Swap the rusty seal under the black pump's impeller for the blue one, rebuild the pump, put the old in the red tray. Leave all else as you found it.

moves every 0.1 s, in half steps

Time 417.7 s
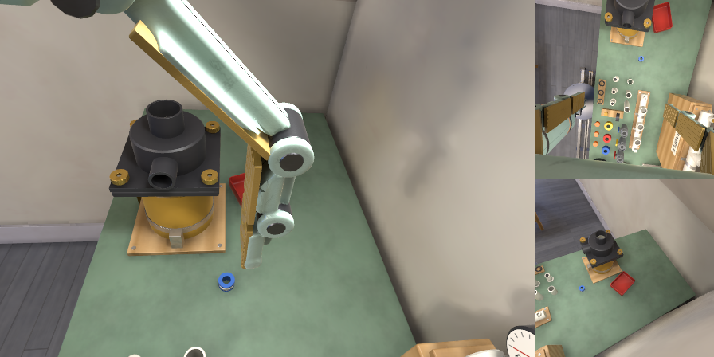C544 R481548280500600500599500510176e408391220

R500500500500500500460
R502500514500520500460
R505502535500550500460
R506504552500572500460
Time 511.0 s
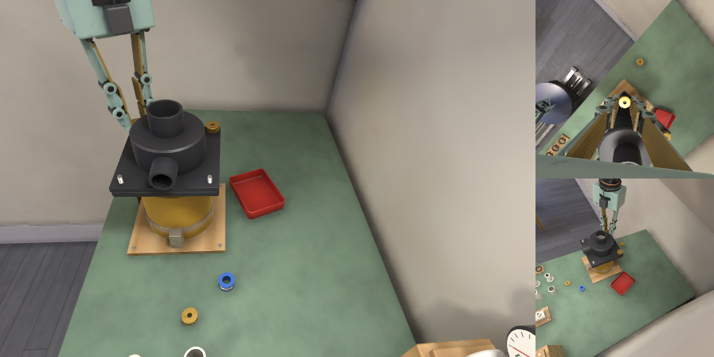C544 R446590380503600498571499570026e408433295

R500498500497416503500
R502498499497416503500
R502498499496418502500
R500498500496418500500
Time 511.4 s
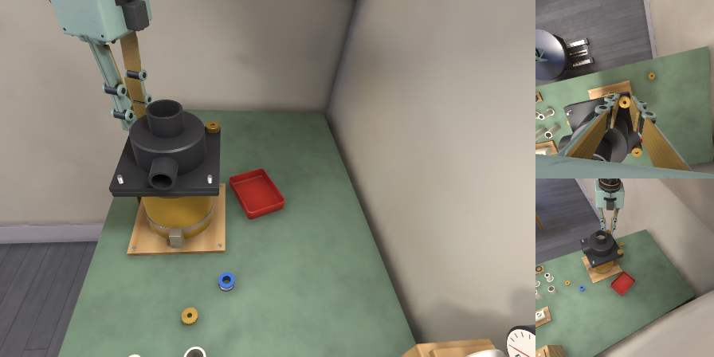C544 R446590380502600499519501598026e408433294

R500498500496418500500
R500500500496442502500
hold
hold
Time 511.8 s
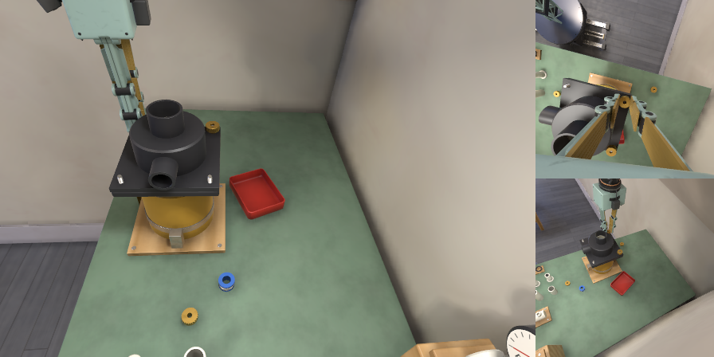C544 R446590380502600499479502598026e409433295

R500500500499500498500
hold
R500500500499500498510
R500500500498500501509
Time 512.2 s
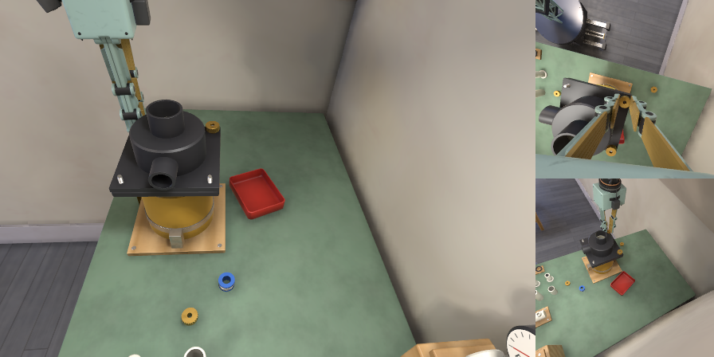C544 R446590380503600498479502598026e408433295

hold
hold
R499498498499502498500
R500490500501528497500
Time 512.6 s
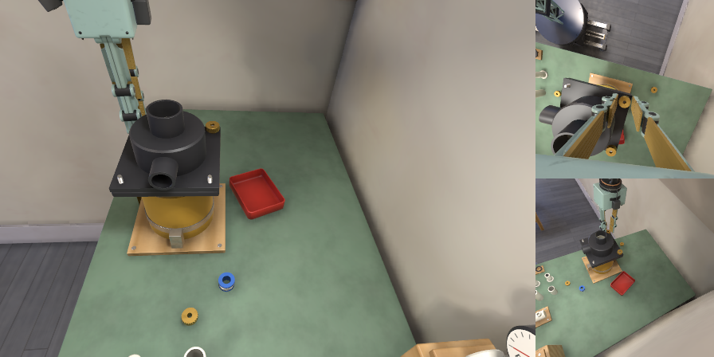C544 R446590380502600498479503598035e408434295

R500478500501562497500
R500474500502582499500
R500480500502586499500
R500488500504588498500
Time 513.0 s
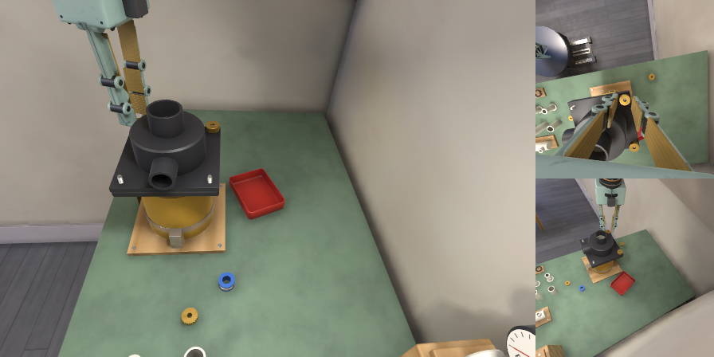C544 R446585380502600498530501595035e408432293

R500496500501588497500
R499500498501586497500
R500502500502586499500
R500500500504586498500
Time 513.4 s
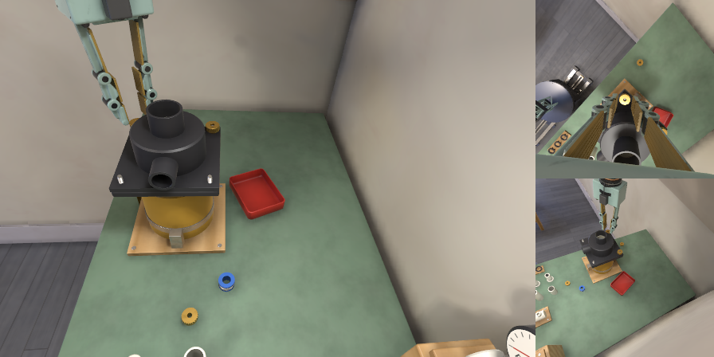C544 R446585380503600498580499559035e407431293

R502498499504586498500
R500502500501588497500
R500500500501588497500
R501500502502586499500
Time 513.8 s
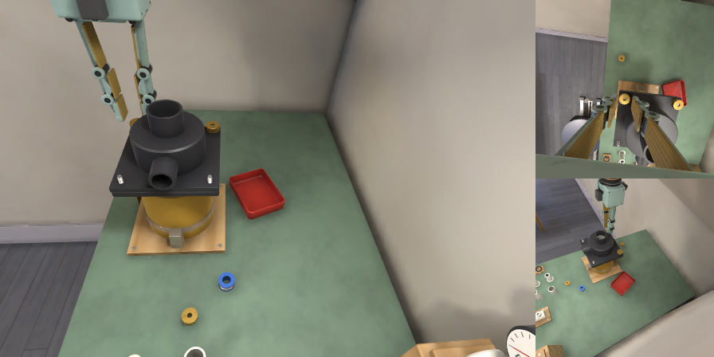C544 R446585380503600498600497500035e407431293

R500500500504586498500
R500500500504586498500
R497500499501586497500
R500500500501586497500
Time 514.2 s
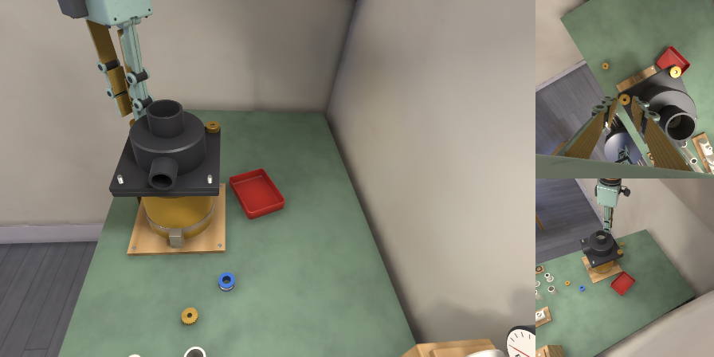C544 R446585380503600498582496442035e407431293

R500500500502588499500
R500500500504586498500
R502500499504586498500
R500500500504586498500
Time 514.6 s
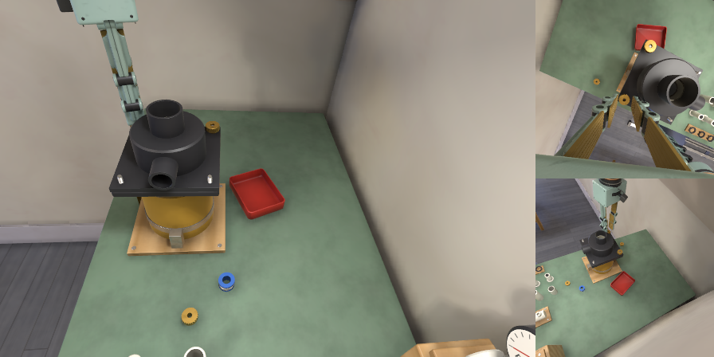C544 R446585380503600498532497405035e407431293

R500500500502588499500
R500500500501586497500
R500500500501586497500
R500500500504588498500
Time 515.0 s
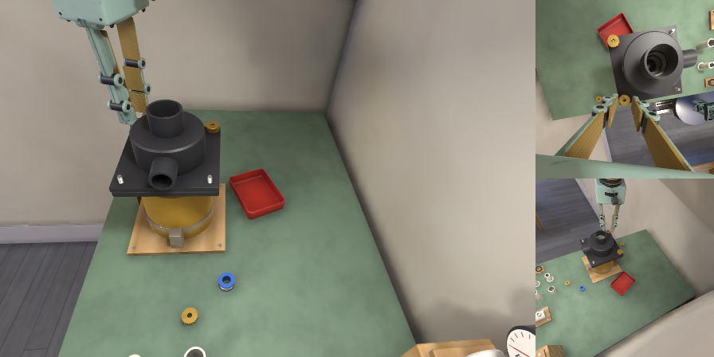C544 R446585380503600497470498405035e407432293

R500500500504586498500
R500500500502586499500
R500504500502586499500
R500508500501586497500
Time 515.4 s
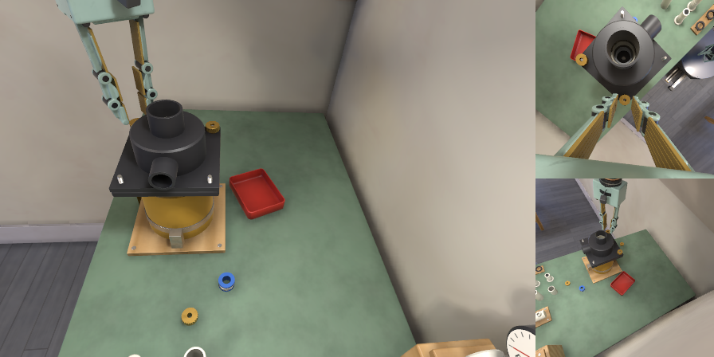C544 R446585380502600498420500440035e408432293

R500516500503586497500
R498524501503584497500
R500524500504574498465
R500514500502544499500
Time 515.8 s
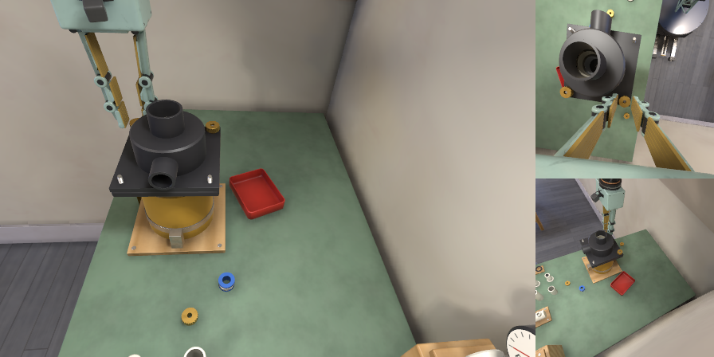C544 R446589380503600498400503495035e408433295

hold
R500500500
hold
hold
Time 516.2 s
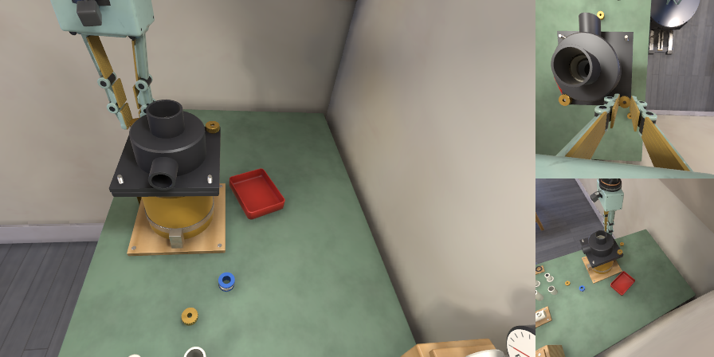C544 R446590380503600498400503502027e408434295

hold
hold
R500500500498466501500
R500500500498434501500
R500500500498418501500
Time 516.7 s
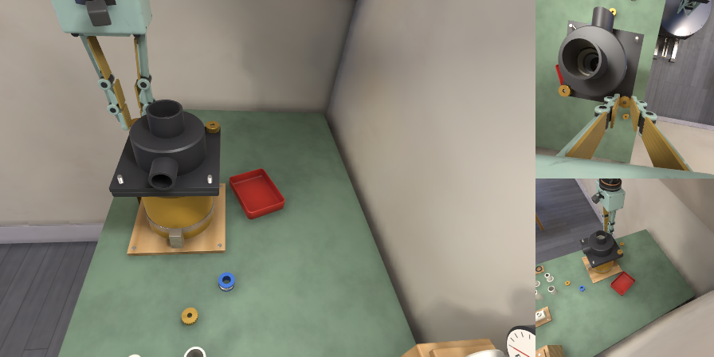C544 R446590380503600497401502486027e408434295

R500500500499416503500
R500500500497416503500
R500500500496416502500
R500500500495416502500
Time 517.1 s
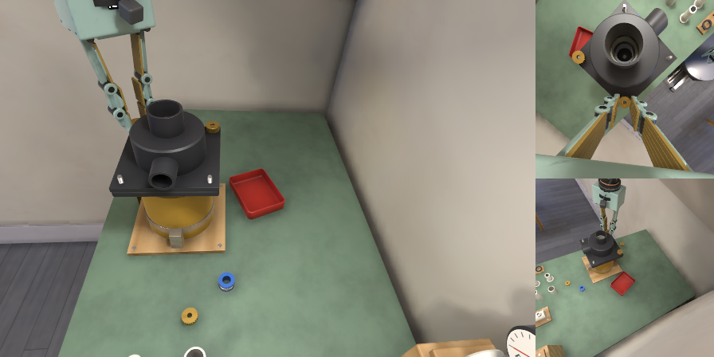C544 R446590380503600499432501427027e408433294

R500500500495418502500
R500500500497418503500
R500498500497416503500
R500498500496416502500
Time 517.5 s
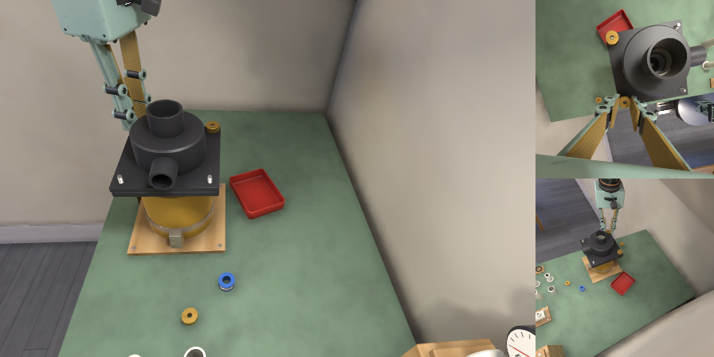C544 R446590380503600499485499401027e408433295

R500500500496416502500
R500498500496416502500
R500498500496416502500
R499498498496418500500
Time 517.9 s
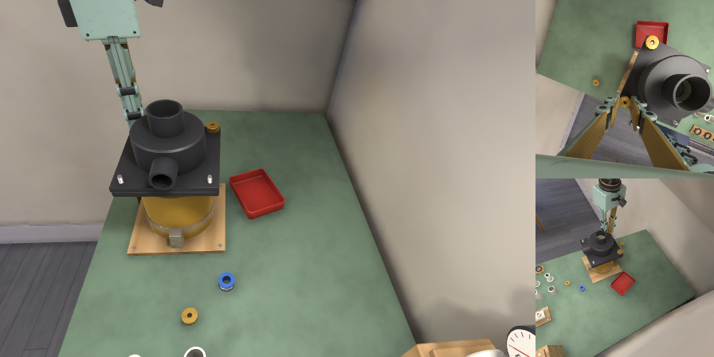C544 R446590380502600499544498410027e409433294

R499498498496416500500
R499498498496416500500
R499500498494416501500
R499500498496416500500
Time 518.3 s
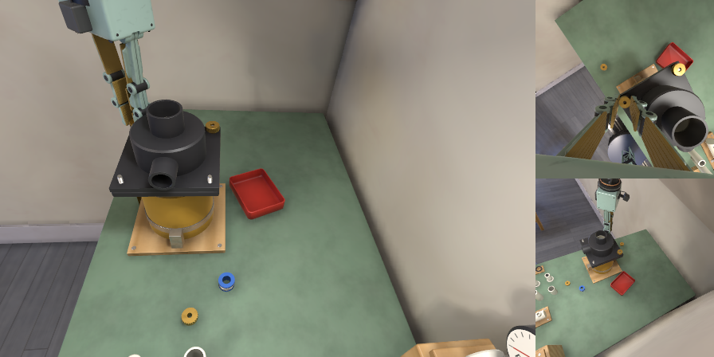C544 R446590380502600499587497451027e408433295

R499500498496418500500
R499500498496416502500
R499500498496416502500
R499498498496416502500
